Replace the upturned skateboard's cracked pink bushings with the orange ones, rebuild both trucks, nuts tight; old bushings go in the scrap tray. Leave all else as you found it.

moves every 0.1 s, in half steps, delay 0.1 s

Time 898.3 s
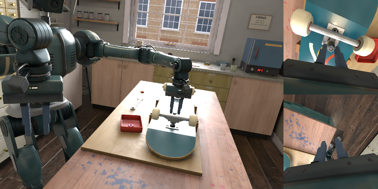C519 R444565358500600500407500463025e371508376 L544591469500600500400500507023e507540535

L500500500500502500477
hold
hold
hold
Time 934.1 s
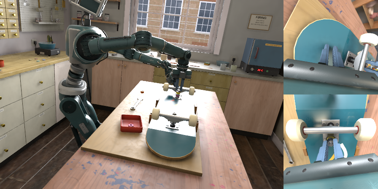C519 R563592560500600500600500510016e501521521 L572605593548572450498443418012e479557655

R500500500500390500500 L500502500
R500500500500390500500e500504498
R500500500500390500500
R502500500502390500500
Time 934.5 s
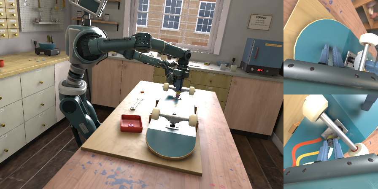C519 R563592560500600500562500578016e501523520 L572605593548572450498443418012e479557655

R502500500502390500500
R502500500502390500500
R502500502502390500500
R502500502502390500500
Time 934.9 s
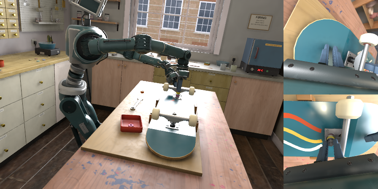C519 R563592559500600500497500600016e501525519 L572605593548572450498443418012e479557655

R502500502502390500500e500502500
R502500502502390500500
R502500502502390500500
R502500502502390502500
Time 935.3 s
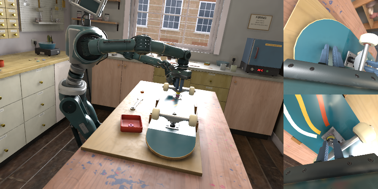C519 R563592559500600499426501567016e501526519 L572605593548572450498443418012e479557655

R502500502502388502500
R500500504502388500500
R500500504502390500500
R500500504502390502500e502504502
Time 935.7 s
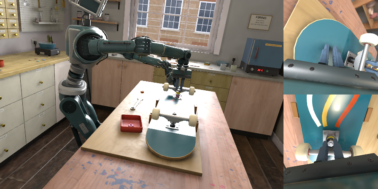C519 R563592559501600499402500483016e501528518 L572605593548572450498443418012e479557655

R500500504502390502500
R500500504502390502500
R500500502502390502500
R500500502502390502500e502502502
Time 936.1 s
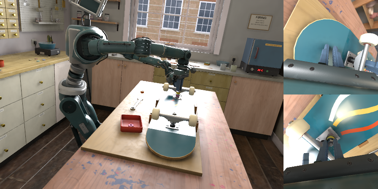C519 R563592559501600499444500417016e501529518 L572605593548572450498443418012e479557655

R498500502502390502500
R498500502502390502500
R498500502502414502500
R498500502502456502500
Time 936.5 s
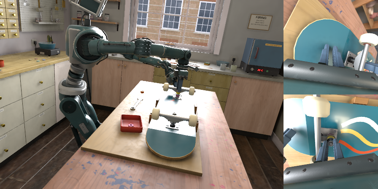C519 R563592559501600500519500402016e501530518 L572605593548572450498443418012e479557655

hold
hold
R498500502500500502510
R498500502500500502507
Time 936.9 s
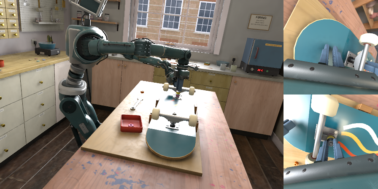C519 R563592560501600500530500405016e501530518 L572605593548572450498443418012e479557655

hold
hold
R500502500500508500500
R500502500500546500500 L500504500
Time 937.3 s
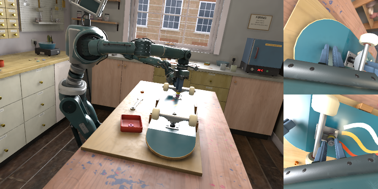C519 R563592560500600500530500404023e501530518 L572605593548572450498443418012e479557655

R500500498500586500500 L500506500
R502500498500606500500e500490502
R502500500500610500500
R502500502500610500500
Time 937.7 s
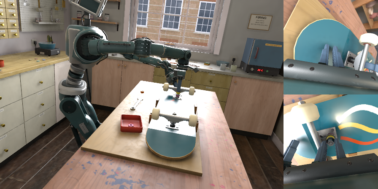C519 R563592560500600500479500402023e501529518 L572605593548572449498443418012e479557655

R500502500500610500500
R500502500500610500500
R500500500500610500500
R502500500500610500500e500486504
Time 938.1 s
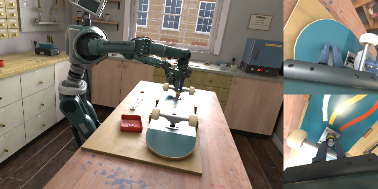C519 R563592560500600500410500456023e501528518 L572605593548572449498443418012e479557655

R502500498498610500500
R502500500498610500500
R500502500500610500500
R500502500500610500500
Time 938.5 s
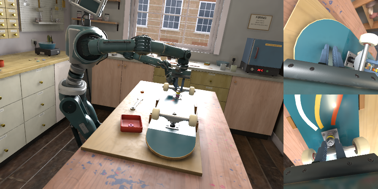C519 R563592560500600500406501534023e501526519 L572605593548572449498443418012e479557655

R502500498500610500500
R502500500500610500500
R500502500500612500500
R500502500500610502500e499488506
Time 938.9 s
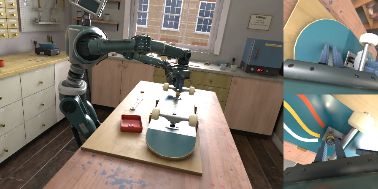C519 R563592560500600500460500591023e501526519 L572605593548572449498443418012e479557655

R502500500500610500500
R502500500498610500500
R500502500500610500500
R502500500500610500500
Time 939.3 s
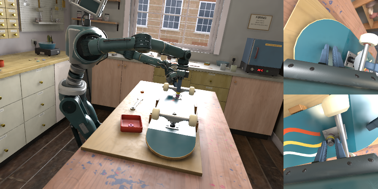C519 R563592560500600500538500593023e501523520 L572605593548572449498443418012e479557655

R500500500500610500500
R500500500500610500500
R500502500500610502500e501486508
R502502498500612502500
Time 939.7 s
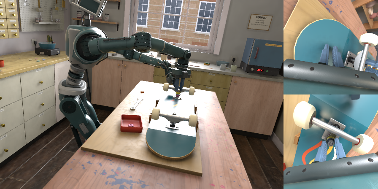C519 R563592560500600500593499537023e501522520 L572605593548572449498443418012e479557655

R502500500498604500500
R500500500498566500500
hold
hold
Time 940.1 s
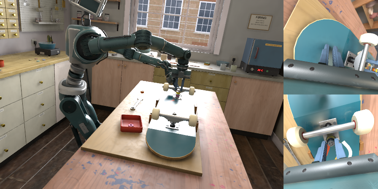C519 R563592560500600500598500479023e501520522 L572605593548572449498443418012e479557655

hold
hold
hold
R502502498
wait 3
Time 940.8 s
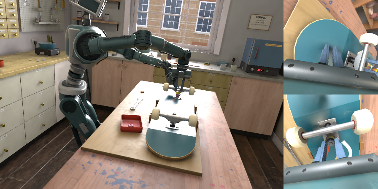C519 R563592560500600500598500478023e501520522 L572605593548572449498443418012e479557655

R500502500500500500477
hold
hold
hold
R500500500500476500500
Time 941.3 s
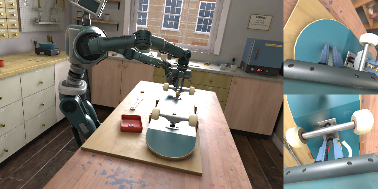C519 R563592560500600500598500478016e501520522 L572605593548572449498443418012e479557655

R500500500502434500500
R500500500502402502500
R500500500500392500500
R500500500502390500500
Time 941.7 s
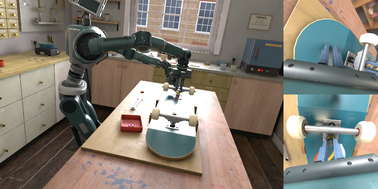C519 R563592560500600500598500519016e501521521 L572605593548572449498443418012e479557655

R500500500502390502500
R502500500500390500500
R502500500502390500500e500506498
R502500500502390500500
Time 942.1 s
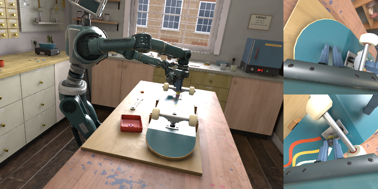C519 R563592560500600500563500578016e501524520 L572605593548572449498443418012e479557655

R502500500500390500500
R502500500502390500500
R502500500502390500500
R502500500502390500500e500500500
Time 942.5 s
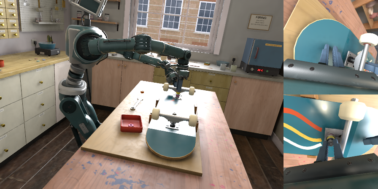C519 R563592559500600500477500597016e501525519 L572605593548572449498443418012e479557655

R502500500502390500500
R502500500502390500500
R502500502502390500500
R502500502502390500500
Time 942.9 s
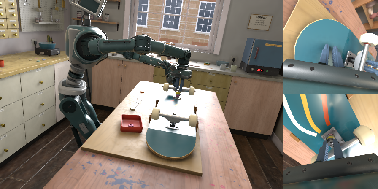C519 R563592559500600500414501551016e501526519 L572605593548572449498443418012e479557655

R502500502502390502500
R500500502502388502500
R500500502502388500500
R500500502502390500500e502502500
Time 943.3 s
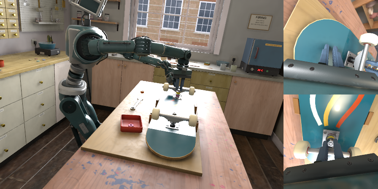C519 R563592559500600500404500474016e501528518 L572605593548572449498443418012e479557655

R500500502502390502500
R500500502502390502500
R500500502502390502500
R500500500502390500500
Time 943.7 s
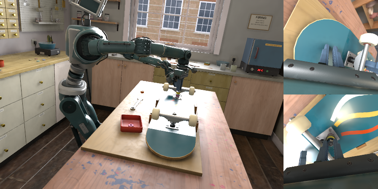C519 R563592559500600500452500412016e501529518 L572605593548572449498443418012e479557655

R500500500502390500500
R500500500500414502500e500498502
R500500500500456502500
hold
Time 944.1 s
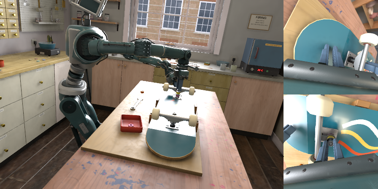C519 R563592559501600500524499403016e501530518 L572605593548572449498443418012e479557655

hold
R500500500500500502510
R500500500500500502507
hold
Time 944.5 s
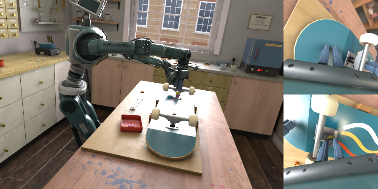C519 R563592559501600500529500404016e501530518 L572605593548572449498443418012e479557655

R500502500
R500502500500508500500
R500502500500544500500
R500500498500586500500
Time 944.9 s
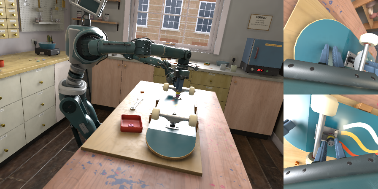C519 R563592560500600500528500404023e501530518 L572605593548572449498443418012e479557655

R500500500500606500500
R502502500500610500500
R502502500500610500500
R502502500500610500500e500492502
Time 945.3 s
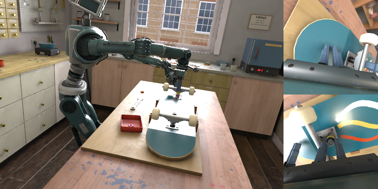C519 R563592560500600500469500405023e501529518 L572605593548572449498443418012e479557655

R500500500498610500500
R500500500498610500500
R500500500500610500500
R502502500500610500500
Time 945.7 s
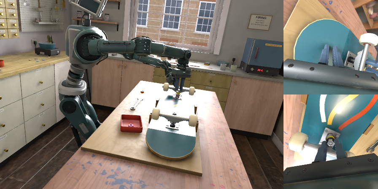C519 R563592560500600499406500466023e501528519 L572605593548572449498443418012e479557655

R502500498500610500500e502490504
R502500500500610500500
R500500500500610500500
R500502500500610500500
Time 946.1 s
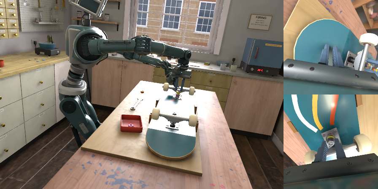C519 R563592560500600500410500544023e501526519 L572605593548572449498443418012e479557655

R500502500500610500500
R500502500500612500500e500486504
R502500500500612502500
R502500500498610500500
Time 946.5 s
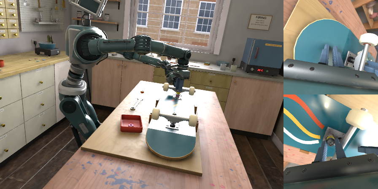C519 R563592559500600500470500595023e501525519 L572605593548572449498443418012e479557655

R500502498498610500500
R500502498500610500500
R502500500500610500500
R502500500500610500500
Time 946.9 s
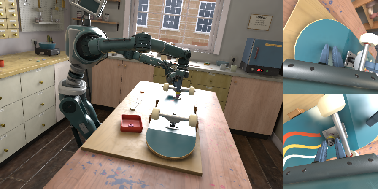C519 R563592559500600500548500588023e501523520 L572605593548572449498443418012e479557655

R502500500500610500500
R500500500500610500500e501484508
R500500500500610502500
R500500500500602502500
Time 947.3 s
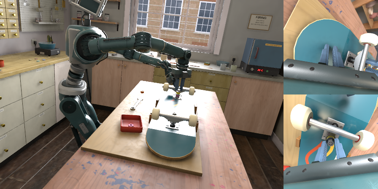C519 R563592559500600500596500526023e501521521 L572605593548572449498443418012e479557655

R502502498500566500500
R502502500500526500500
hold
hold
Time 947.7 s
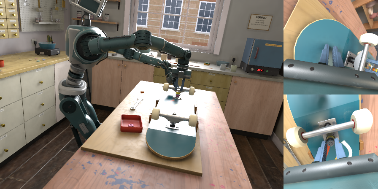C519 R563592559500600500598500478023e501520522 L572605593548572449498443418012e479557655

R500502500500498500477
hold
hold
hold
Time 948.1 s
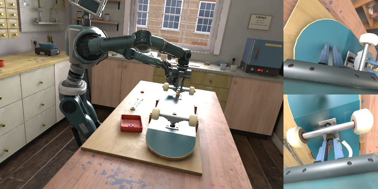C519 R563592560500600500598500478016e501520522 L572605593548572449498443418012e479557655

R500500500500494500500
R500500500500456500500
R500500500500414500500
R500500500500394500500
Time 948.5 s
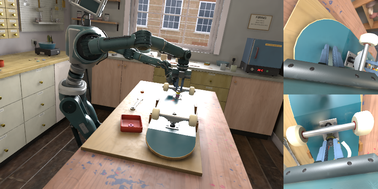C519 R563592560500600500598500483016e501520521 L572605593548572449498443418012e479557655

R500500500500390500500
R500500500500390500500
R502500500500390500500
R502500500502390500500
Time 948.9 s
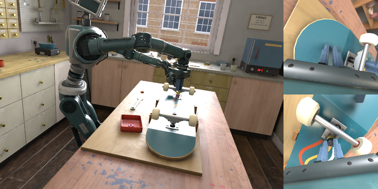C519 R563592560500600500577500564016e501523520 L572605593548572449498443418012e479557655

R502500500502390500500e500504498
R502500500500390500500
R502500500502390500500
R502500500502390500500
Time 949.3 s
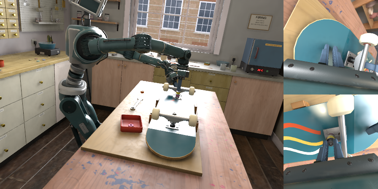C519 R563592559500600499508501600016e501524520 L572605593548572449498443418012e479557655

R502500500502390500500
R502500500502388500500
R502500500502388500500e502504500
R502500500502390500500
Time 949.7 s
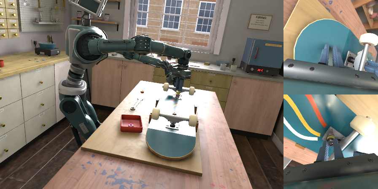C519 R563592559500600499433501574016e501526519 L572605593548572449498443418012e479557655

R502500502502390500500
R502500502502390502500
R500500502502390502500
R500500502502390500500
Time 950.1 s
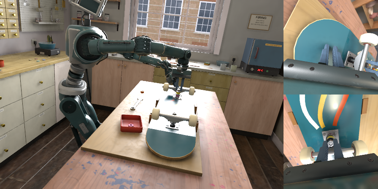C519 R563592559501600499401501513016e501527519 L572605593548572449498443418012e479557655

R500500502502390502500e498498500
R500500502502388502500
R500500502502388502500
R500500502502390502500
